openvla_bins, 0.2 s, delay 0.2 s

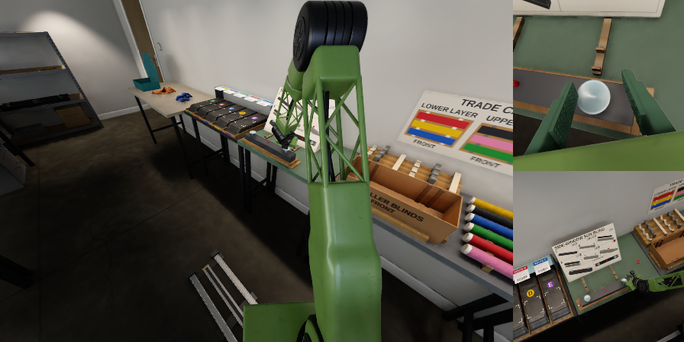R 199 -153 1064, 29 13 95, 91 26 -32, 58. Base. Camera 1558, 0 -77 -63

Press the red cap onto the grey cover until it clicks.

162 136 124 128 135 134 102 128 128 128
